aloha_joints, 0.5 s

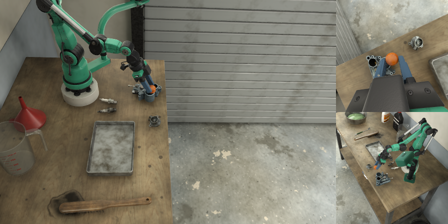R joints -32 -11 132 2 63 1, 245 157 108, 37 26 -89, 52 -86 -3, 28. Camera 821 -432 852, -43 53 -73, 73 68 6
[-0.554, -0.200, 2.296, 0.027, 1.103, 0.014, 0.37]

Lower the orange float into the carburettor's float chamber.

[-0.670, -0.220, 2.363, 0.017, 1.090, -0.020, 0.31]
